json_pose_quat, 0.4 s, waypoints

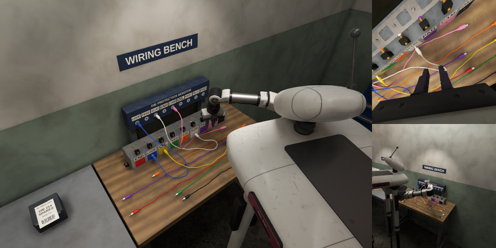R 703 62 1023, 18 0 -98, -1 -100 0, 24. Base. Camera -212 439 1872, 73 -19 -65, -26 -97 -1
{"arm": {"position": [0.703, 0.062, 1.023], "rotation": [0.000, 0.996, -0.004, 0.091], "gripper": 0.024}, "base": [0.000, 0.000, 0.000]}

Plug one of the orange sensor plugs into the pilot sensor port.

{"arm": {"position": [0.736, -0.052, 1.005], "rotation": [0.024, 0.959, -0.268, 0.083]}}
